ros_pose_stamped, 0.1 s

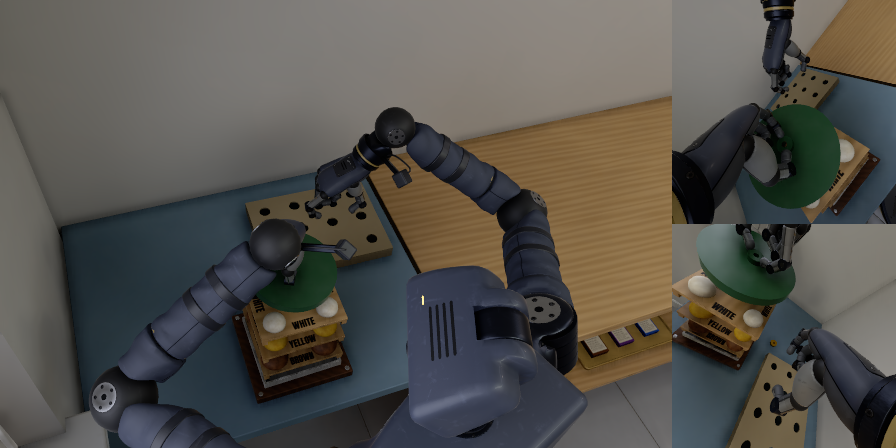R 520 -200 235, -1 0 -100, 40 92 0, 36, tips 15 12 111, 15 82 112, 6 44 74, -10 40 66, -21 39 59. L 443 -35 283, -1 -1 -100, -74 67 0, 12, tips 17 -28 107, 18 -64 108, 6 -45 63, -10 -43 56, -22 -42 50. Base. Camera -78 379 1199, 46 -45 -77, -64 -77 7
right_pose: {position: {x: 0.5201, y: -0.2004, z: 0.2355}, orientation: {x: -0.203, y: -0.979, z: 0.000, w: 0.003}}
right_gripper: {position: 0.0357}
right_thumb: {thumb_x: 0.0148, thumb_y: 0.0120, thumb_z: 0.1109}
right_index: {index_x: 0.0149, index_y: 0.0816, index_z: 0.1121}
right_middle: {middle_x: 0.0064, middle_y: 0.0438, middle_z: 0.0744}
right_ring: {ring_x: -0.0099, ring_y: 0.0402, ring_z: 0.0656}
right_little: {little_x: -0.0215, little_y: 0.0392, little_z: 0.0594}
left_pose: {position: {x: 0.4426, y: -0.0349, z: 0.2828}, orientation: {x: 0.405, y: -0.914, z: 0.002, w: 0.008}}
left_gripper: {position: 0.0117}
left_thumb: {thumb_x: 0.0167, thumb_y: -0.0276, thumb_z: 0.1073}
left_index: {index_x: 0.0175, index_y: -0.0638, index_z: 0.1084}
left_middle: {middle_x: 0.0063, middle_y: -0.0448, middle_z: 0.0630}
left_ring: {ring_x: -0.0099, ring_y: -0.0433, ring_z: 0.0557}
left_little: {little_x: -0.0218, little_y: -0.0419, little_z: 0.0504}
base: {forward: 0.0000, left: 0.0000, turn_left: 0.000}

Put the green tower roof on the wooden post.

right_pose: {position: {x: 0.5203, y: -0.1999, z: 0.2355}, orientation: {x: -0.203, y: -0.979, z: 0.000, w: 0.003}}
right_gripper: {position: 0.0356}
right_thumb: {thumb_x: 0.0151, thumb_y: 0.0123, thumb_z: 0.1103}
right_middle: {middle_x: 0.0064, middle_y: 0.0438, middle_z: 0.0745}
right_ring: {ring_x: -0.0100, ring_y: 0.0402, ring_z: 0.0658}
right_little: {little_x: -0.0211, little_y: 0.0391, little_z: 0.0595}
left_pose: {position: {x: 0.4430, y: -0.0343, z: 0.2841}, orientation: {x: 0.404, y: -0.912, z: 0.009, w: 0.067}}
left_gripper: {position: 0.0000}
left_thumb: {thumb_x: 0.0161, thumb_y: -0.0344, thumb_z: 0.1033}
left_index: {index_x: 0.0195, index_y: -0.0531, index_z: 0.1031}
left_middle: {middle_x: 0.0063, middle_y: -0.0448, middle_z: 0.0629}
left_ring: {ring_x: -0.0102, ring_y: -0.0427, ring_z: 0.0559}
left_little: {little_x: -0.0213, little_y: -0.0414, little_z: 0.0507}
